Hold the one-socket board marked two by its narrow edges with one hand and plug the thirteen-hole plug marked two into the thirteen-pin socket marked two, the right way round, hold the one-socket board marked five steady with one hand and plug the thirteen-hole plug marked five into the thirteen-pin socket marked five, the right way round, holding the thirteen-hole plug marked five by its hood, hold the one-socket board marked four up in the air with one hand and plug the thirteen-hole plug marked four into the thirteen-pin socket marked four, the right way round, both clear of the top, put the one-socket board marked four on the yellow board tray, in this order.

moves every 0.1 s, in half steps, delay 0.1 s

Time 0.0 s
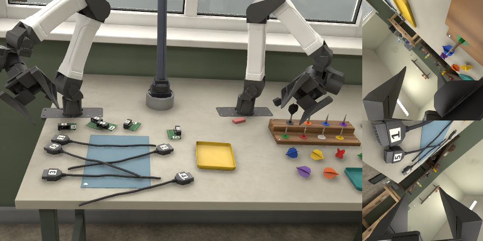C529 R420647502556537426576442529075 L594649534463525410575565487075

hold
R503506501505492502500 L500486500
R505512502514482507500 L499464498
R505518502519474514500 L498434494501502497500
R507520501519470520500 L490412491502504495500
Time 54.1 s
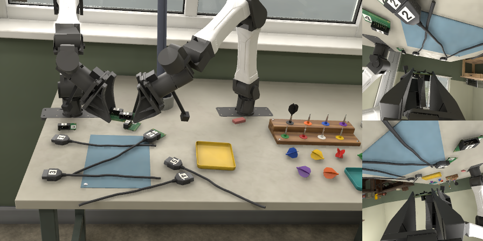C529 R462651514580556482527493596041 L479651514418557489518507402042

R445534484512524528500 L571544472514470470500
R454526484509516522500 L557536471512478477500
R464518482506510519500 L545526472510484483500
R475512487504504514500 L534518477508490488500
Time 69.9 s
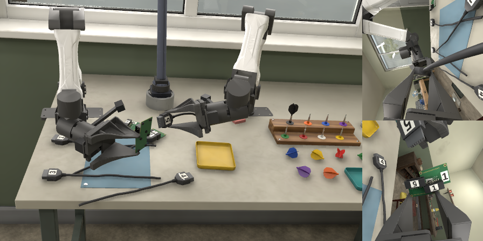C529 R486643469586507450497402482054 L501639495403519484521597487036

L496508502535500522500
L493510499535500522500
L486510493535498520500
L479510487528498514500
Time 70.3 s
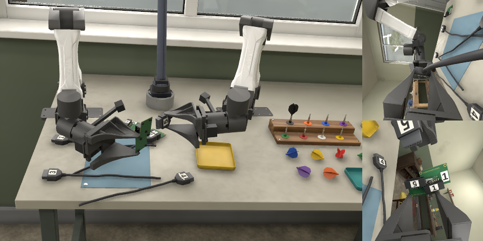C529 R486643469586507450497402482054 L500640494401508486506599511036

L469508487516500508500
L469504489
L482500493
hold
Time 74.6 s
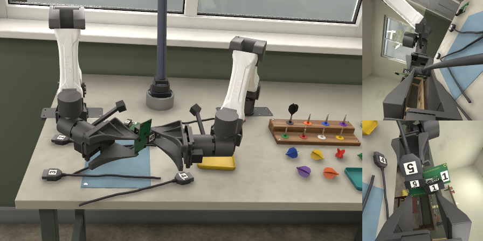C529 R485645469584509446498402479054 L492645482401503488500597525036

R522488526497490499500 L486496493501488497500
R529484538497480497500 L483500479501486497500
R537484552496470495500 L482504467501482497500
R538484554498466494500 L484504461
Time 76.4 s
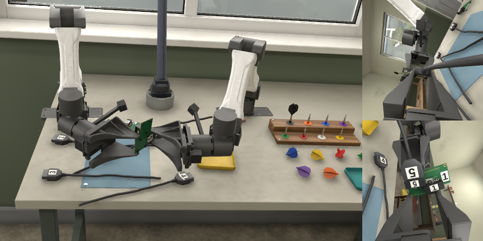C529 R486644471586508449498402481054 L491645480401504485500597526036

R583472743502376488500 L521548328509404485500
R500500500500500500500 L500500500500500500500
hold
hold
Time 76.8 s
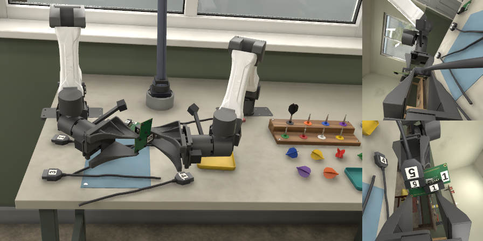C529 R486644470584509447499402481054 L492644481401504488500597525036

hold
hold
hold
hold
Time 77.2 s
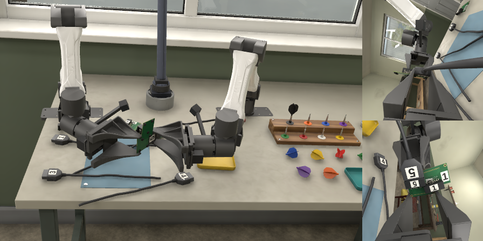C529 R486644470583509446499402481054 L492644481401503488500597525036

hold
R491498493499502498500 L494500502502500499500
R477502475500512500500 L496498517500508500500
R478502473500514500500 L498498520500510500500
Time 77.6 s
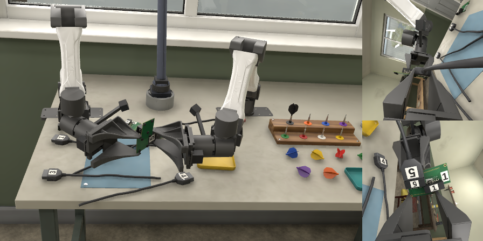C529 R485644469583509445498402481054 L492644482401503489500597525036

R481500480500510500500 L498498516502508499500
R495498498499500498500 L496502500502500499500
R507496517499492498500 L496506486501492497500
R508494518499490498500 L496504484501492497500
R507494517 L493504488
L495502487502492499500
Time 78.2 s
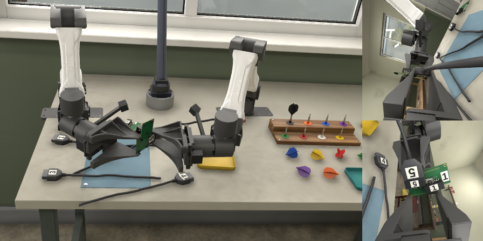C529 R486644470584509446498402481054 L492645481401504488501597526036

L496502486
hold
L496504486502492499512
hold
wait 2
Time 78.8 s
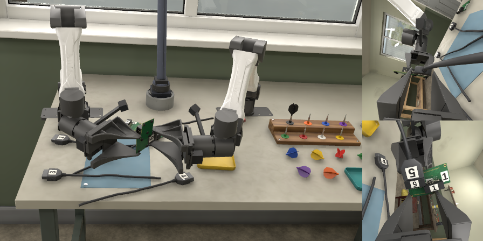C529 R486644470584509447498402481054 L492645481401504487501597526048

L500502489500494500521
L522502495499496498500
L540498503498500496500
L544498516495508489500
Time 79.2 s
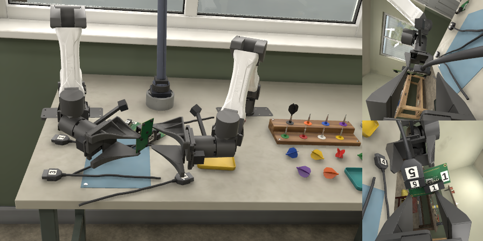C529 R486644470584509447498402480054 L495645481401505488502597526069

R503496512 L535496526491520484500
R489500511502490506500 L512494534486528482500
R475502513507486512500 L497494534483530481500
R459500522510484518500 L491492534483530479500
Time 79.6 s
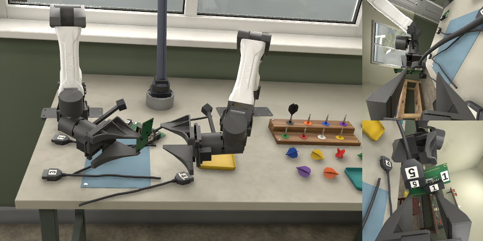C529 R484646472587515452504403477054 L499646487402518503518597517069

R456496534512480523500 L488490538481532482500
R454496545515478526500 L484494539481532482500
R456496549513478527500 L486498539481530482500
R455498552513478527500 L486500539481530482500
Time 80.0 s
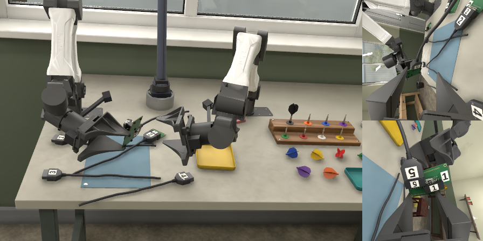C529 R475647480587535466525408469054 L496645495407532520533595500069

R455496552513476527500 L485500537478532483500
R455494552513476527500 L485502532474530485500
R455492552512476528500 L485504532470526486500
R455494552510478528500 L485504532469526489500
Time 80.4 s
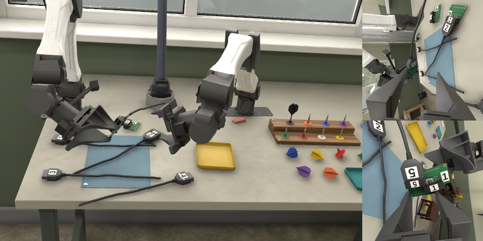C529 R465648490582555484548419467054 L494645501417546531540589477069

R455498554511480530500 L486504534467526490500
R463502557511484532500 L486500534467526490500
R467500562510488535500 L486498539469528489500
R469498561508492536500 L484496539471530488500
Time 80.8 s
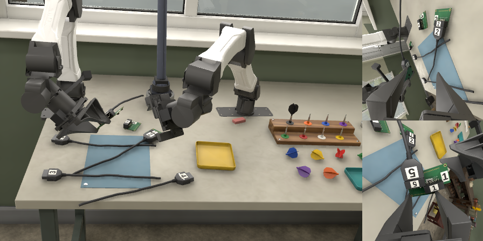C529 R457650501568573498569435468054 L491646508426558534540578452069

R471498560507494538500 L484500544471530488500
R474502563509494537500 L484506544472530490500
R475504565509494537500 L484514544471528493500
R474504567511496537500 L483520542469528498500
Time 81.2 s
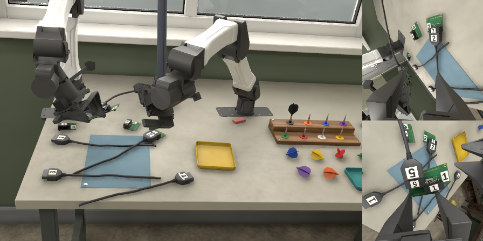C529 R451650512546589504585457470054 L487648516438570536533565431069

R475502569510498539500 L486524543468526501500
R475504569510502539500 L483524542467526503500
R476506571509508537500 L483526542467524505500
R475516569510516535500 L480526541467524510500
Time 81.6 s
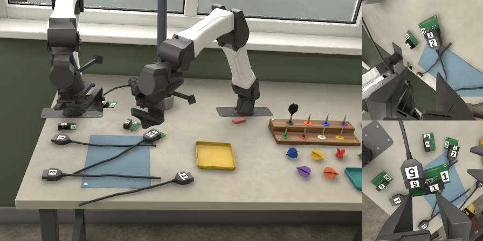C529 R446651525522597509593482467054 L484653524442576530518548414069

R479530563510518533500 L482528540468524511500
R487558547508514525500 L481528543469524513500
R494580531505508513500 L483530546470522517500
R498584516504504505500 L482530549469522520500
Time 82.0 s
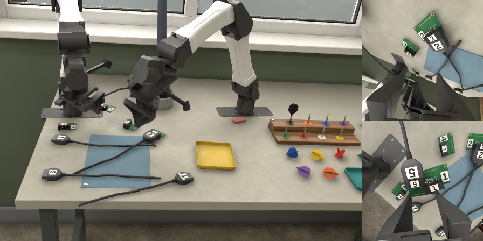C529 R443662534506599512591500458054 L479659532439576523500530404069

R501570508 L479528548472522521500
R503554503 L476526547475520523500
R502540504 L477524544480518524500
R500528504 L487516531487510514500
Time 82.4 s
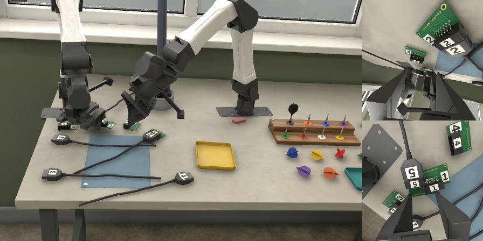C529 R443674534505599512591500458054 L475664542431569520484512402069

R500518506503500501512
L497500503497502503500
R500506506
L500498504
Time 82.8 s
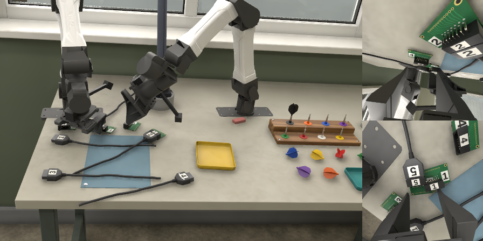C529 R443675534504599512591501458066 L474666543429568519482509402069

hold
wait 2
R504482498501502497500
R506458489503504497500
R513440460505510496500
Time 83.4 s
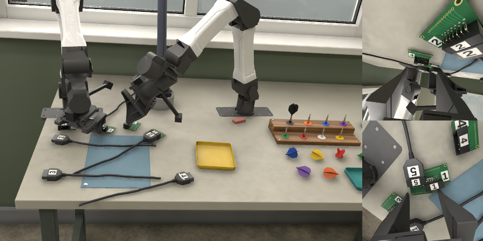C529 R443673535504599513590502457066 L474665543429568519482508402069

R520438429508518494500
R525450405514526492500
R529464394515530489484
R535474392517532489500
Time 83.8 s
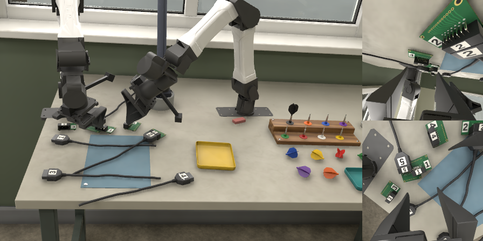C529 R447662520511598519584501446066 L474665543429568519482508402069

R545478396517532489500
R569488412515528489500
R592498435511524491500
R607506451510520492500
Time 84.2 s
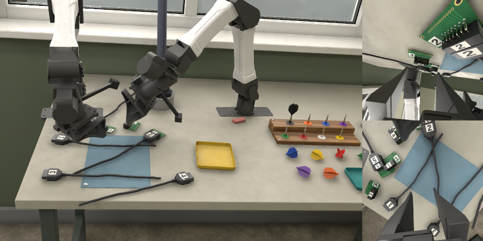C529 R458658502522594525572502430050 L474665543429568519482508402069

R613510459508518492500
R614514461508516492500
R617516464508516492500
R618516466507516491500
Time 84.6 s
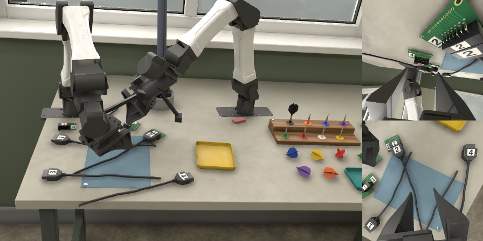C529 R480660494530591527563502422050 L474665543429568519482508402069

R619514467505518491500
R615512464506516493500
R609512465506516493500
R592512470506512493500
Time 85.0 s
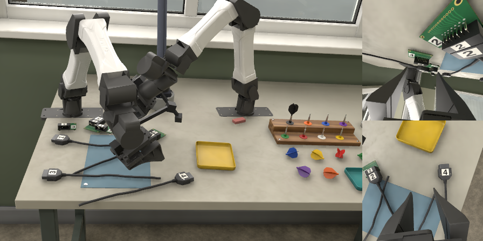C529 R502663487538589526554502416050 L474665543429568519482508402069

R568510482505510496500
R541506489503506497500
hold
R506502500
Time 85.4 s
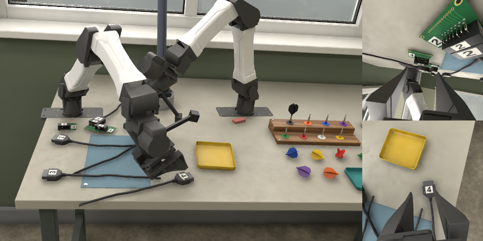C529 R514664483542587526548502412050 L474665543429568519482508402069

hold
R504504498
R507510491502504499500
R509518481503508497500
R511516485503506497500
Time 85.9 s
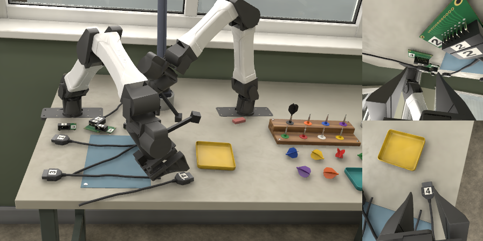C529 R514665482543587525547503412050 L474665543429568519482508402069

R505508491
hold
hold
L503500503500502500500
L516504508500506500500
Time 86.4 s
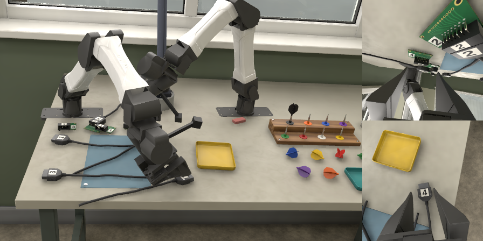C529 R515667480544586525545503411050 L474666543429568519482508402069

L527508517500510500500
L524508516500508500500
hold
L503498501499502503500
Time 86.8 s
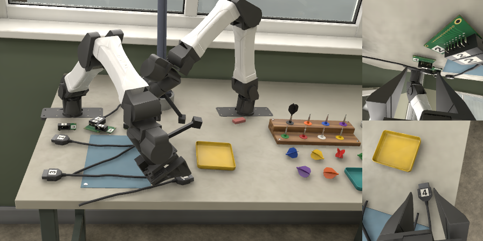C529 R515667480544586525545503411050 L478667546430568522477508403069

hold
R498502496502502499497 L500498500501500502497
R498514494 L500506500
R497528493 L500516500
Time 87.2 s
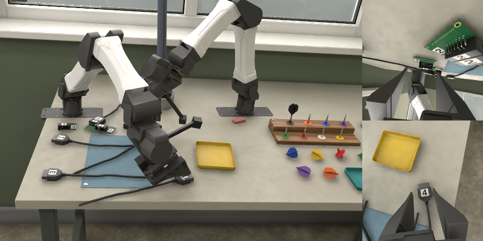C529 R515667480545586525545503411047 L478667546430568523477508403066

R496536495 L502526499499500503500
R497534499502500499500 L501530497
R498526501 L502528499
R500520500 L500524500
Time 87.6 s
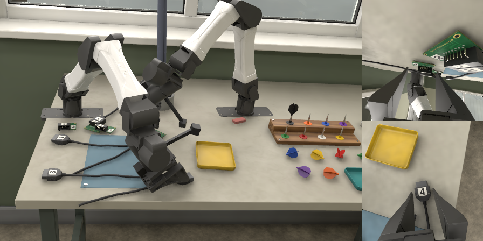C529 R515672479545586525545503411047 L478671545429567522477507403066

R498514501 L500518500
L500514500
L502510499
L502508499
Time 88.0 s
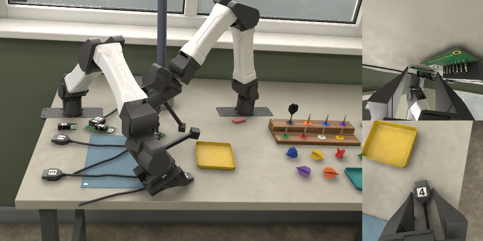C529 R515674479545586525545503411047 L478674545429567522477507403066

hold
R498504501502500499460 L502508499501500497460
R498504501502500499460 L502508499501500497460
R498506501500500500460 L503508497499500498460
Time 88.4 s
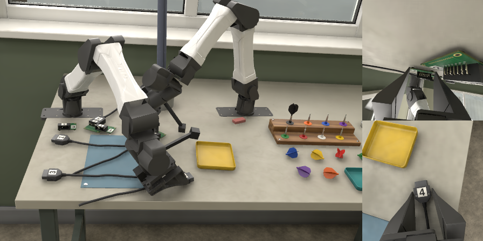C529 R515674479545586525545503411036 L478674546429567523476508403054

R498506501500500500490 L502508495499498498490
R497504497501500502490 L503506497499500498490
R497484499496500510490 L504488494499498498490
R499454498489500520500 L503462497502498499500
R504424490482502519500 L504438490511494500500
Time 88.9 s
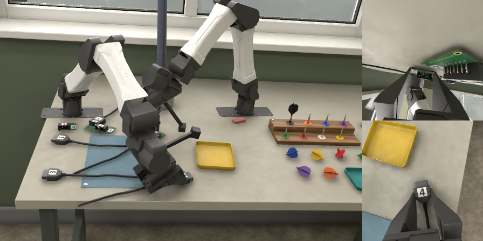C529 R515671480539589523545503411036 L478672545430567523477509403054

R509404479475502508500 L506426482520488502500
R506406469473504492500 L510426476528482505500
R503418460473504477500 L511430476534482509500
R503430460473504468500 L511436476535482511500
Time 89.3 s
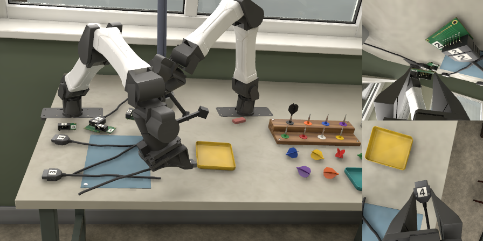C529 R516655474542591507542488410036 L480659542426561527486526404054

R496434458474504465500 L513438475535482511500
R486436462473504466500 L513442475536480509500
R478440468472502469500 L513444473536480509500
R472442475472502469500 L510450472534482509500
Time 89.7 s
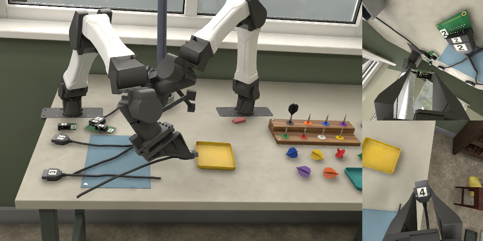C529 R514644466561579491534464413036 L483649537419549530496548412054

R472444479470500469500 L512454471535482511500
R467446488468500470500 L513460473537480510500
R464452498467498473500 L513464473538480508500
R458454504465498474500 L514468472538482508500
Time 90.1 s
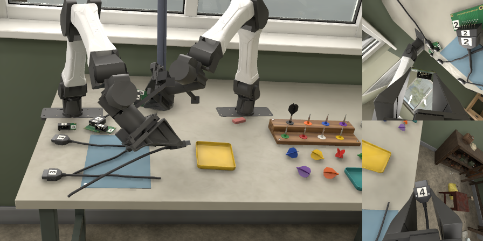C529 R507635463575562476525441423036 L486640532412536530503568427054

R458456509465498474500 L516470471536482509500
R456462519463496474500 L514472472536482509500
R453468528462496477500 L513474475536482509500
R453476537462496481500 L515476474536482509500
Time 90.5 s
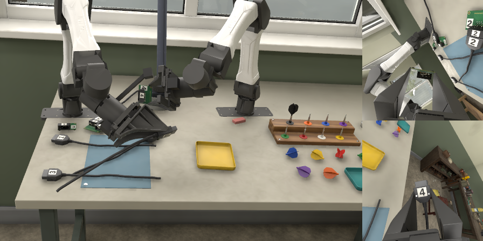C529 R499629466584542465514422439036 L488635526407525526507584446054

R451482544460496482500 L517480473536482509500
R452488551460494482500 L517482473534482509500
R452494555461494484500 L515482474534482509500
R455502562460494487500 L517484473534482509500
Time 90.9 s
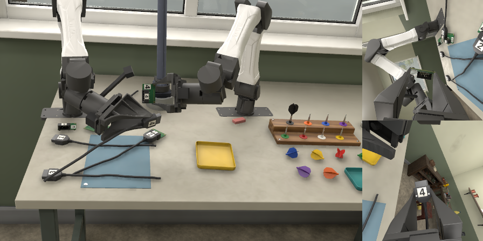C529 R489628475589523459506408461036 L491632521402513518508595470054

R457510572457494490500 L517488473536482509500
R464516580457494490500 L519494473536482509500
R472516579459494491500 L517500473536484509500
R495510561469494494500 L516502476534484508500
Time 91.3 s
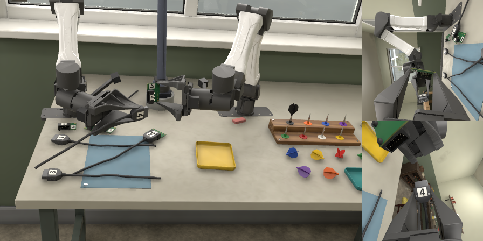C529 R482631490591505459500401487036 L494630515400504507503600494054

R519502535 L513504479530486505500
R523496514490498498500 L510502487519490505500
hold
hold
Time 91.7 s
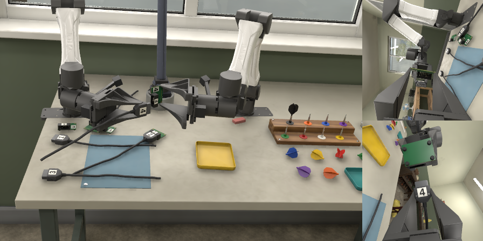C529 R485632494592500460498400495036 L496630512400500500500600508054

hold
hold
hold
hold
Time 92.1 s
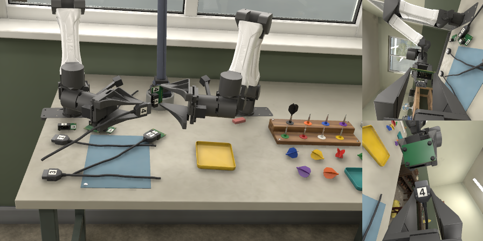C529 R485632494592500460498400495036 L496630512400500500500600508054

R501502517497502503500 L500502500500496500500
R501504532494502507500 L498502501500494500500
R499502539490500508500 L501500502500492500500
R500500535488500507500 L499496503498492501500
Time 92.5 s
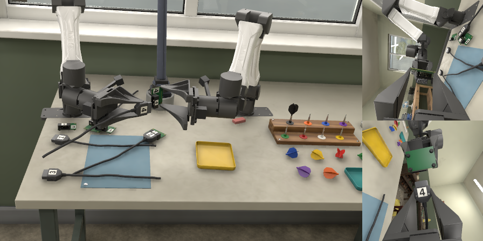C529 R485632499592503460502400498036 L496630512400500497500600509054

R505500526
R508498518 L500494500498498501500
R510498513500498500500 L500496496498498501500
R509496516498496501500 L496496495498496501500
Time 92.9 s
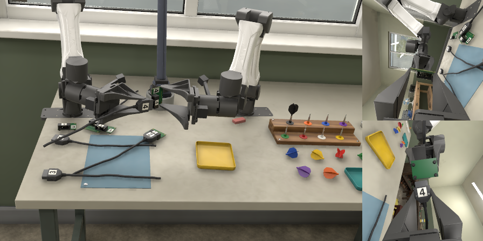C529 R486632503592503460504400501036 L496630512400500495499600509054

hold
R504498509
hold
hold
